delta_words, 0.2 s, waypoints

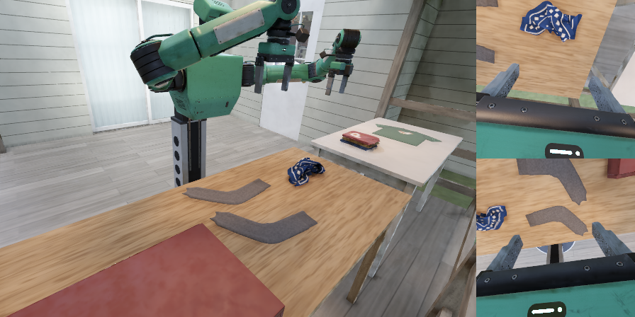R 111 111 728, 0 100 0, -76 0 -65, 110. L 443 157 1063, 0 100 0, 76 0 66, 110. Base. Camera 1391, 3 44 90, 100 -7 0

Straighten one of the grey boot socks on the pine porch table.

R left 5 down 5 away 2 cw 3 L left 7 down 4 near 4 cw 1 B500500500
